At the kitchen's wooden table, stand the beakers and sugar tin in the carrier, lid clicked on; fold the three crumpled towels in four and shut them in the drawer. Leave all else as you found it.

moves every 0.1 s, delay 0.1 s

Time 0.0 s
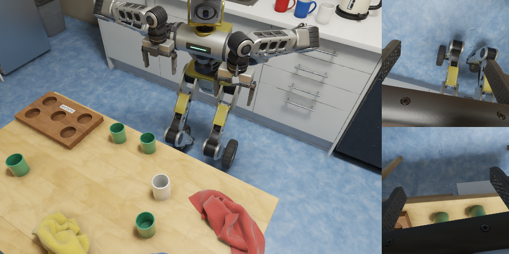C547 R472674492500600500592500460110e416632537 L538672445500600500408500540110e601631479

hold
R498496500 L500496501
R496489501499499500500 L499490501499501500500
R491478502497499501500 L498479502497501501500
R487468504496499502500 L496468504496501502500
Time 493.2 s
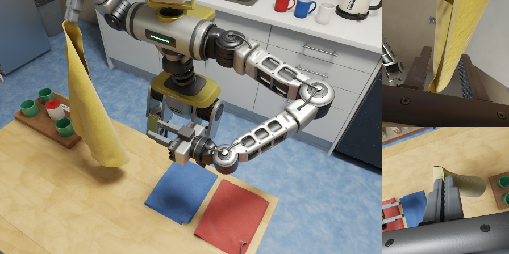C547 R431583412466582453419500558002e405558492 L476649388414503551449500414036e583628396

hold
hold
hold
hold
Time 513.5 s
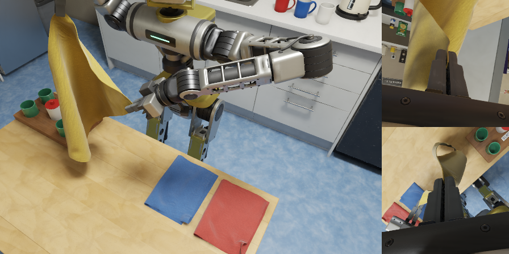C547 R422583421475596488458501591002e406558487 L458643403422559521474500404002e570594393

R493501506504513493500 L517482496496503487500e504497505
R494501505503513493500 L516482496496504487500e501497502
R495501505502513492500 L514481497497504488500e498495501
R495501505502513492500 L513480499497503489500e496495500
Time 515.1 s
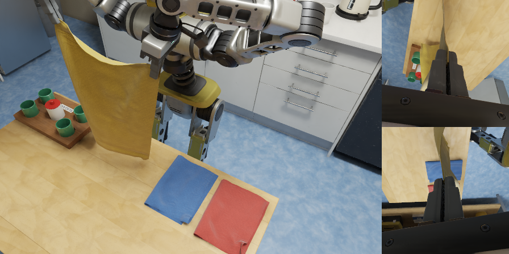C547 R415593429523597492534500594002e390566498 L479613401478597510460500408002e562577400

R501517503496503489500e476521512 L507492504496500490500
R501517502496500489500 L506494504496499490500
R502516502496499490500 L506496503497498491500
R502514502497499492500 L505497503498499493500
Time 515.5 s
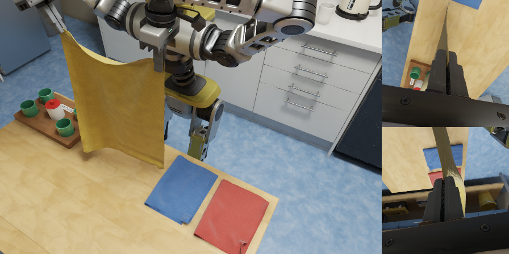C547 R416600430538591485538499592002e381574504 L482610403492600503462500408002e557572403

R501511501498499493500 L504497503498500495500
R501508501498499495500 L503498502498500496500
R501506501 L502499501
R501503500499500499500 L501499501500500499500
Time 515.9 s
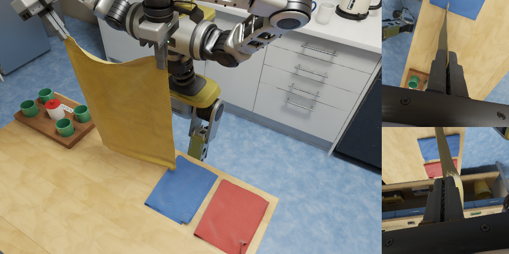C547 R417605430546587482537500593002e377579507 L483609404500600500463500407002e554569404

R500501500
L500500500
hold
R500500500
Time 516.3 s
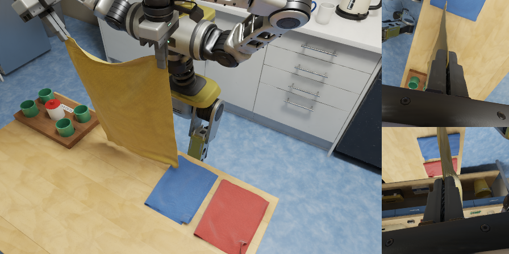C547 R417605430547586481537500593002e376580508 L484608404500600500463500407002e554569404

hold
hold
hold
hold
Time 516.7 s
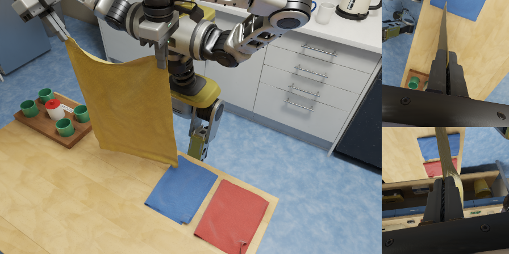C547 R417606430547586481537500593002e376580508 L484609404500600500463500407002e554569404

hold
hold
hold
hold
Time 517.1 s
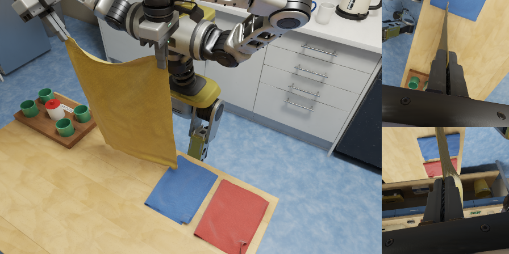C547 R417606430547586481537500593002e376580508 L484609404500600500463500407002e554569404

hold
hold
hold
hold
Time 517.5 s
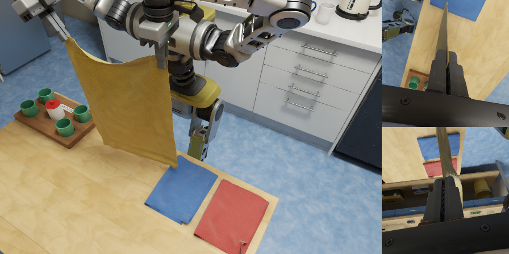C547 R417606430547586481537500593002e376580508 L484609404500600500463500407002e554569404

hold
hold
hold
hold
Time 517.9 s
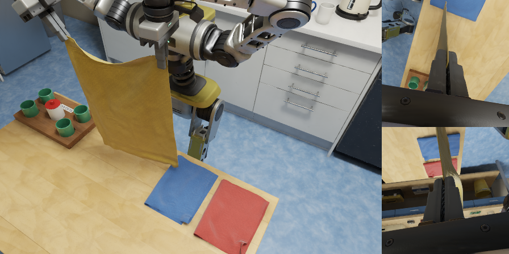C547 R417606430547586481537500593002e376580508 L484609404500600500463500407002e554569404

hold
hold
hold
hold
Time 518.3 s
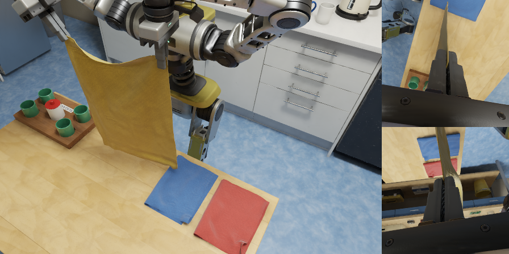C547 R417606430547586481537500593002e376580508 L484609404500600500463500407002e554569404

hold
B499500500
B492500496
B478500488
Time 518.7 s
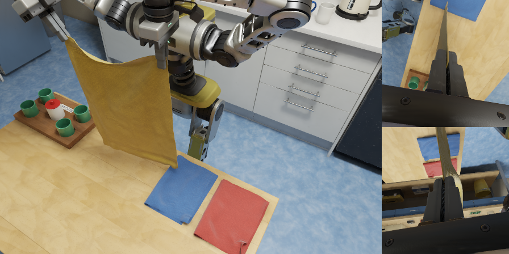C547 R417606431547586482537500593002e376580508 L484609404500600500463500407002e554569405

R501499502 B463501480
B451501475
B444501472
R500500501 L500500501 B443501470
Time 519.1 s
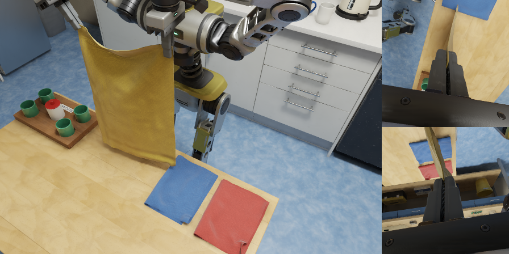C547 R422606450546586479543500590002e385580526 L488609419500600500457500410002e557569413

B447502471
B454502476
B466501482
B481500490
